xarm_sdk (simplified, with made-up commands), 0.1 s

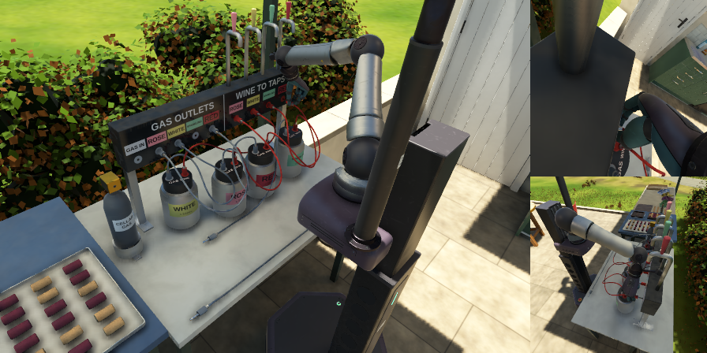R 594 -317 303, 8 15 -99, -15 -98 -16, 10, tips 13 35 125, 25 60 126, 7 59 125, -10 42 56, -22 42 51. Base. Camera -287 766 993, 53 -57 -62, -70 -71 5
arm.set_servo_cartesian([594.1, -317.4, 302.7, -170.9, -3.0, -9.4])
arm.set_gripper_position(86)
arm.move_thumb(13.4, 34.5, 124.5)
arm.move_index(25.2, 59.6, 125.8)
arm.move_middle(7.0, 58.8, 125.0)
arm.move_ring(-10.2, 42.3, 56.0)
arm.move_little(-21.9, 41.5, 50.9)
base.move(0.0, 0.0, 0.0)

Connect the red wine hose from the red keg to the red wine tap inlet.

arm.set_servo_cartesian([594.9, -317.6, 302.9, -170.9, -3.1, -9.4])
arm.set_gripper_position(0)
arm.move_thumb(17.8, 63.4, 112.5)
arm.move_index(21.6, 44.7, 120.0)
arm.move_middle(5.7, 46.6, 119.0)
arm.move_ring(-10.3, 42.6, 55.7)
arm.move_little(-21.5, 41.5, 50.9)
